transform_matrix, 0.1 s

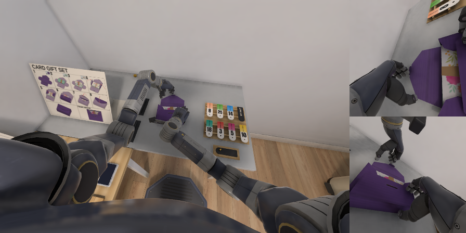R 485 56 33, 32 -5 -95, 93 -19 32, 60, tips 16 10 125, 21 85 126, 4 86 126, -12 85 121, -27 87 109. L 650 167 31, 8 12 -99, -70 71 3, 61, tips 15 -9 124, 21 -85 125, 4 -84 125, -12 -85 122, -28 -87 109. Base. Head 10 57. Camera 102 13 644, 53 9 -84, 17 -98 0
right matrix: 0.201 0.927 0.316 0.485 0.979 -0.195 -0.052 0.056 0.013 0.320 -0.947 0.033; gripper: 0.060; thumb: 0.016 0.010 0.125; index: 0.021 0.085 0.126; middle: 0.004 0.086 0.126; ring: -0.012 0.085 0.121; little: -0.027 0.087 0.109
left matrix: -0.708 -0.701 0.083 0.650 -0.691 0.713 0.122 0.167 -0.145 0.029 -0.989 0.031; gripper: 0.061; thumb: 0.015 -0.009 0.124; index: 0.021 -0.085 0.125; middle: 0.004 -0.084 0.125; ring: -0.012 -0.085 0.122; little: -0.028 -0.087 0.109
base: 0.000 0.000 0.000
head: 0.175 0.996

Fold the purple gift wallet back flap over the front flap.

right matrix: 0.204 0.928 0.311 0.485 0.979 -0.197 -0.051 0.055 0.014 0.315 -0.949 0.031; gripper: 0.045; thumb: 0.017 0.013 0.125; middle: 0.004 0.079 0.125
left matrix: -0.627 -0.779 0.013 0.650 -0.766 0.619 0.171 0.176 -0.141 0.097 -0.985 0.031; gripper: 0.060; index: 0.021 -0.084 0.125; middle: 0.005 -0.084 0.125; ring: -0.012 -0.086 0.122; little: -0.027 -0.087 0.109
